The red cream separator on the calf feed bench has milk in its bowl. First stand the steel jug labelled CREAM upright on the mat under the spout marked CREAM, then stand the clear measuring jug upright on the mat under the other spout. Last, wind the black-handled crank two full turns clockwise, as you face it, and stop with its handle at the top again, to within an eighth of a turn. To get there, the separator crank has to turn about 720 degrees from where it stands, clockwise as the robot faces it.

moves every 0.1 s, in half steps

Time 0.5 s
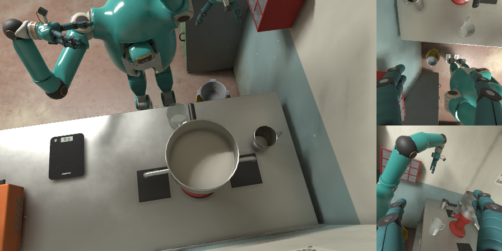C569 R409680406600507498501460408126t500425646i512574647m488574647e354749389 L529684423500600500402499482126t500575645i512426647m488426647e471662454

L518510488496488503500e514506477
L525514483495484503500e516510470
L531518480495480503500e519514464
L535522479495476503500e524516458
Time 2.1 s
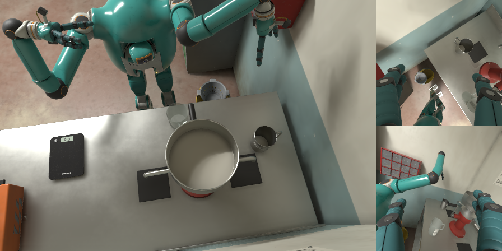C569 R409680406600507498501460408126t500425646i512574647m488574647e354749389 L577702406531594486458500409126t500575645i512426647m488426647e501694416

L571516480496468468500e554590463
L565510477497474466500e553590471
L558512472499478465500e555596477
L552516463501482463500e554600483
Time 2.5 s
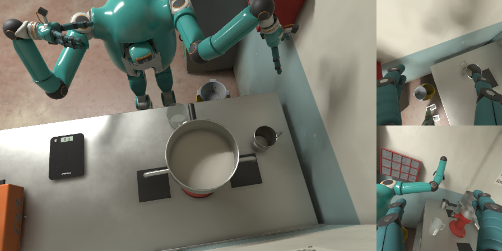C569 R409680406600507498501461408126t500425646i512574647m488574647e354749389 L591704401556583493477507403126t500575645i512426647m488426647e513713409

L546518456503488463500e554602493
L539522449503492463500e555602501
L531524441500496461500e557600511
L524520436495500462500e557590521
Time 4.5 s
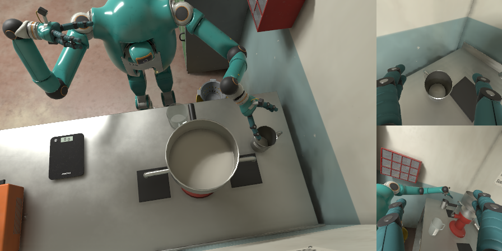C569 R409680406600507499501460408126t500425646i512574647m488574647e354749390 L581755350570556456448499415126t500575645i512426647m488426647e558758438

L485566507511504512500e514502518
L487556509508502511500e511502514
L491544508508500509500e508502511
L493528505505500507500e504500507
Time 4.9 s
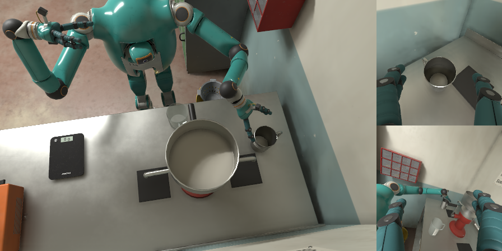C569 R409680406600507499501460408126t500425646i512574647m488574647e354749389 L578766352566563459447500415126t500575645i512426647m488426647e560758441

L495518505e503502504
L498506502
hold
hold
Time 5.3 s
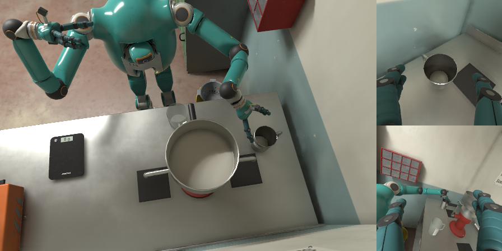C569 R409680406600507499501460408126t500425646i512574647m488574647e354749389 L578768352565564459447500415126t500575645i512426647m488426647e560759442

hold
L509518494
L518536486
L524552479
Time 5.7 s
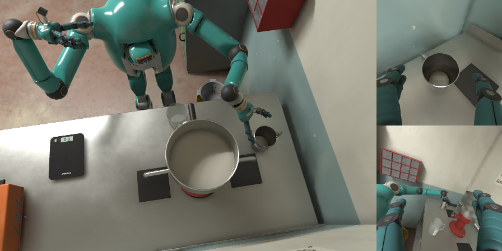C569 R409680406600507498501461408126t500425646i512574647m488574647e354749389 L580773350565564459447500415126t500575645i512426647m488426647e560760442

L526554476
L526552478
L523544483500502500500
L516536487
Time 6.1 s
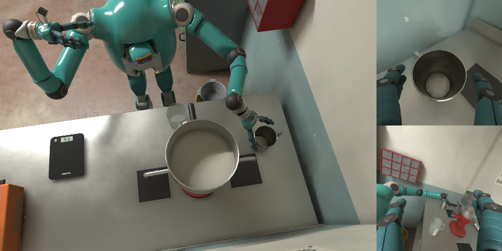C569 R409680406600507498501460408126t500425646i512574647m488574647e354749389 L585783346564564459446500416126t500575645i512426647m488426647e558764441

L513526491500500500500
L507514495
hold
hold
hold
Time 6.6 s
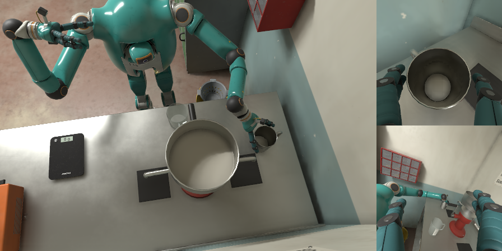C569 R409680406600507498501460408126t500425646i512574647m488574647e354749389 L587786345565564459446500416126t500575645i512426647m488426647e557766441

Lt500492500i500509500m500509500
Lt500488500i500512500m500512500
Lt500489500i500511500m500511500
Lt500491500i500511500m500511500
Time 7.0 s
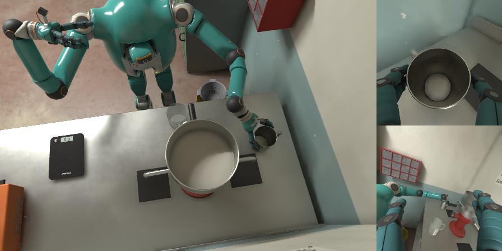C569 R409680406600507499501460408126t500425646i512574647m488574647e354749389 L587786345565564459446500416108t500563646i512438647m488438647e557766441

Lt500493500i500511500m500511500
Lt500494500i500511500m500511500
Lt500494500i500498500m500511500
Lt500499501i500503500m500502500
Lt500485502i500514501m500511501
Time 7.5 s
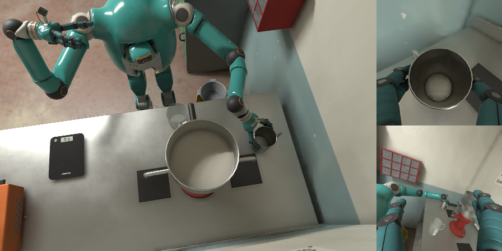C569 R409680406600507499501460408126t500425646i512574647m488574647e354749389 L587786345565564459446500416096t500559646i512444647m488447647e557766441

Lt500470500i500526499m500522499
L500486498500502500500t500466499i500527499m500526499e504486499
L497464496t500465497i500531497m500530497
L488452490500510500500t500465496
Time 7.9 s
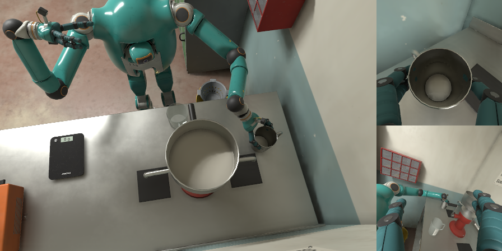C569 R409680406600507498501460408126t500425646i512574647m488574647e354749389 L586783344564564458446500416092t500556646i512446647m488448647e558763440

L469466480500524500500
L459482469500534500500
L456494466500536500500
L456500466500538500500
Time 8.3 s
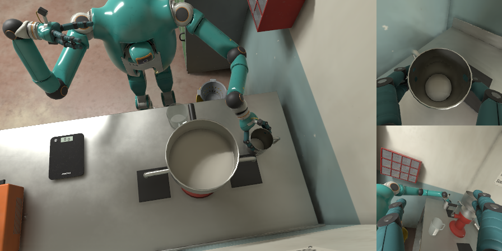C569 R409680406600507499501461408126t500425646i512574647m488574647e354749389 L579778338554565446429500430092t500556645i512446647m488448647e558762440

L454500464498538500500
L454500464498538500500e500496500
L456502464500538500500e500494498
L462500461500536500500
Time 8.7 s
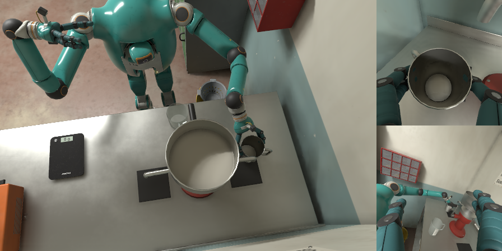C569 R409680406600507498501460408126t500425646i512574647m488574647e354749390 L569778330537564433412500452092t500556645i512446647m488448647e558762440

L466506454500532500500
L482504449498522500500
L501506445498512500500
L511512453500504500500
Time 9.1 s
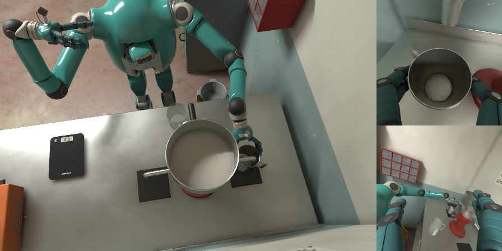C569 R409680406600507498501460408126t500425646i512574647m488574647e354749389 L565780319524564427405500468092t500556645i512446647m488448647e553761434

L508518470
L503518485
L503508495
hold
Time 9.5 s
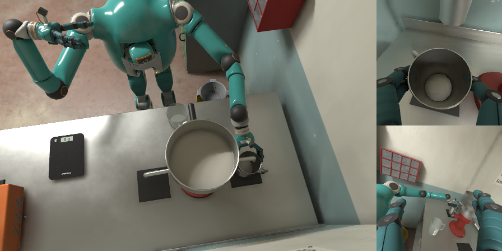C569 R409680406600507498501460408126t500425646i512574647m488574647e354749389 L566783315524565428405500468092t500556645i512446647m488448647e550761430

hold
hold
L500502502
L500508502
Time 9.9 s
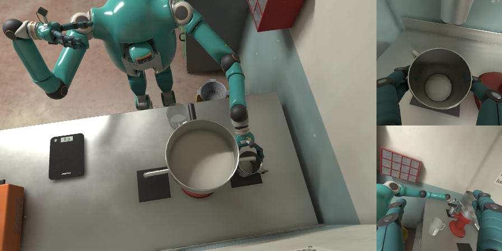C569 R409680406600507498501460408126t500425646i512574647m488574647e354749389 L566783315524565428405500468092t500556645i512446647m488448647e550761430

L500510500
L498510500
L498510500
L500512502
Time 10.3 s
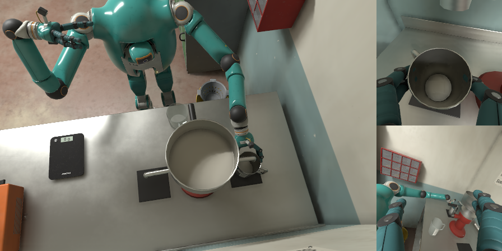C569 R409680406600507499501460408126t500425646i512574647m488574647e354749389 L566785315524564427405500468092t500556645i512446647m488448647e550762430

L500516502
L500498500
hold
hold
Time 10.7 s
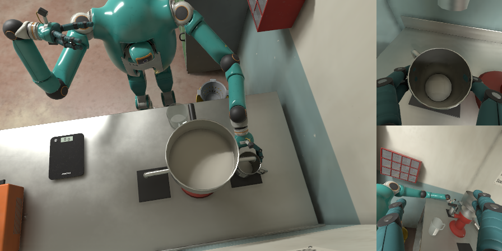C569 R409680406600507499501461408126t500425646i512574647m488574647e354749389 L566785315524565428405500468092t500556645i512446647m488448647e550762430

hold
hold
hold
R514516497503504504500 Lt500480501i500517500m500517500
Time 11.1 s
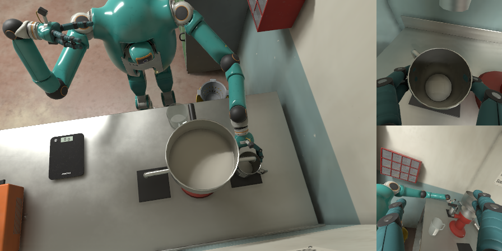C569 R409680406600507498501461408126t500425646i512574647m488574647e354749389 L566785315524565428405500468092t500556645i512446647m488448647e550762430

R529536492507510505500 Lt500498500i500502500m500502500
R544556487512516508500 Lt500501500i500499500m500499500
R554568483514520509500 Lt500502500i500498500m500498500
R560576482515522511500 Lt500503500i500497500m500497500
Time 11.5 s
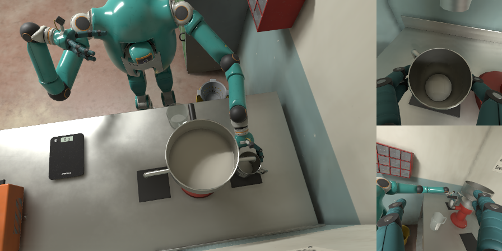C569 R419693403598514487492469405126t500425646i512574647m488574647e353756391 L566785315524565428405500468098t500560645i512443647m488446647e550762430

R562578482516522511500e507538507 Lt500506500i500493500m500493500
R564580481516522511500e513534506 Lt500514499i500485500m500485500
R564580481517522513500e513530506 Lt500515500i500488501m500484500
R564580481515524513500e513524506 Lt500509501i500490500m500488500
